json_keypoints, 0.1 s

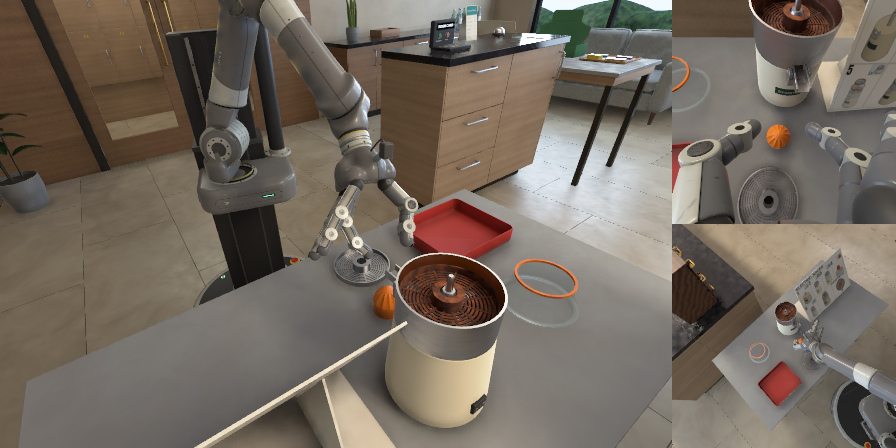R 632 265 162, 68 5 -74, 13 -99 6, 60, tips 0 -43 176, 30 124 157, 0 40 178, -30 124 157. Camera 1097 63 536, -81 20 -55, 27 96 -6
{"arm": {"points": [551.2, 259.7, 250.6, 627.0, 304.8, 159.9, 637.7, 225.8, 164.8], "thumb": [0.0, -43.4, 176.0], "index": [30.3, 124.4, 157.1], "middle": [0.0, 39.7, 178.1], "ring": [-30.3, 124.4, 157.3]}}

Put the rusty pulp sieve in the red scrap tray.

{"arm": {"points": [583.1, 266.9, 300.5, 656.3, 301.4, 205.7, 660.0, 234.4, 208.0], "thumb": [0.0, -36.4, 174.5], "index": [30.3, 122.0, 159.0], "middle": [0.0, 28.8, 175.6], "ring": [-30.3, 122.9, 158.4]}}
